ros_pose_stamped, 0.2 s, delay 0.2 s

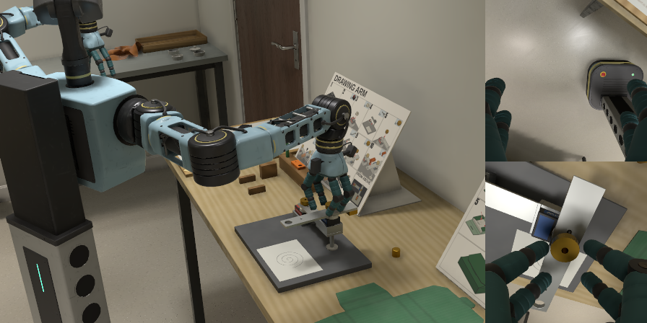R 261 -565 137, -9 2 -100, -12 -99 -1, 32, tips 18 -24 131, 19 24 132, -19 23 131, -19 -23 131. L 406 426 290, 0 0 -100, 0 -100 0, 112, tips 19 66 131, 19 -66 131, -19 -66 131, -19 66 131. Base. Camera -816 -1293 830, 68 61 -40, 64 -76 -8
right_pose: {position: {x: 0.2610, y: -0.5650, z: 0.1374}, orientation: {x: -0.997, y: 0.061, z: 0.045, w: 0.006}}
right_gripper: {position: 0.0319}
right_thumb: {thumb_x: 0.0182, thumb_y: -0.0237, thumb_z: 0.1309}
right_index: {index_x: 0.0186, index_y: 0.0244, index_z: 0.1315}
right_middle: {middle_x: -0.0186, middle_y: 0.0233, middle_z: 0.1309}
right_ring: {ring_x: -0.0186, ring_y: -0.0231, ring_z: 0.1311}
left_pose: {position: {x: 0.4059, y: 0.4264, z: 0.2897}, orientation: {x: 1.000, y: 0.001, z: -0.001, w: 0.001}}
left_gripper: {position: 0.1117}
left_thumb: {thumb_x: 0.0186, thumb_y: 0.0661, thumb_z: 0.1310}
left_index: {index_x: 0.0186, index_y: -0.0661, index_z: 0.1310}
left_middle: {middle_x: -0.0186, middle_y: -0.0661, middle_z: 0.1310}
left_ring: {ring_x: -0.0186, ring_y: 0.0662, ring_z: 0.1310}
base: {forward: 0.0000, left: 0.0000, turn_left: 0.000}

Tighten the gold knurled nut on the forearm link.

right_pose: {position: {x: 0.2669, y: -0.5800, z: 0.1371}, orientation: {x: -0.906, y: -0.420, z: 0.043, w: -0.015}}
right_gripper: {position: 0.0316}
right_thumb: {thumb_x: 0.0182, thumb_y: -0.0235, thumb_z: 0.1309}
right_index: {index_x: 0.0186, index_y: 0.0242, index_z: 0.1315}
right_middle: {middle_x: -0.0186, middle_y: 0.0225, middle_z: 0.1309}
right_ring: {ring_x: -0.0186, ring_y: -0.0226, ring_z: 0.1311}
left_pose: {position: {x: 0.4060, y: 0.4266, z: 0.2897}, orientation: {x: 1.000, y: 0.001, z: -0.001, w: 0.001}}
base: {forward: -0.0001, left: -0.0001, turn_left: 0.000}
